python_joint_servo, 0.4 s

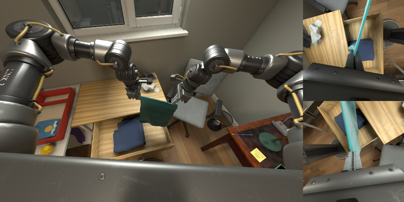R joints 89 32 -92 112 -68 6 88, 464 -108 524, -7 37 -93, 99 -9 -11, 4. L joints 99 20 -103 113 -70 -4 84, 490 96 522, 13 -14 -98, -98 12 -14, 3. Torso joints 942. Base. Head 3 54. Camera 123 4 1003, 58 3 -81, 5 -100 0
right.servo_j([1.557, 0.559, -1.599, 1.962, -1.183, 0.111, 1.533])
right.gripper.move(0.004)
left.servo_j([1.723, 0.355, -1.800, 1.969, -1.218, -0.070, 1.475])
left.gripper.move(0.003)
torso.move(0.942)
base.move(0.000, 0.000, 0.000)
head.move(0.052, 0.948)

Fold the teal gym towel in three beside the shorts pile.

right.servo_j([1.560, 0.557, -1.602, 1.960, -1.191, 0.113, 1.533])
right.gripper.move(0.006)
left.servo_j([1.722, 0.360, -1.800, 1.971, -1.217, -0.072, 1.472])
left.gripper.move(0.000)
head.move(0.049, 0.950)
